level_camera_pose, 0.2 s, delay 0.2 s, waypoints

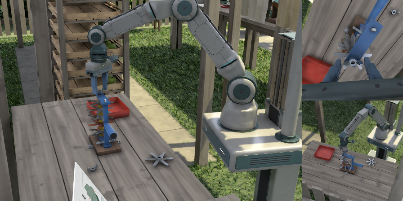R -205 549 1471, 0 100 0, -55 0 -84, 53. Camera 791, 0 38 93, 100 -1 0
R449637618500600500445500416053

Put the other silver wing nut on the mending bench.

R449636618500600500445500417033
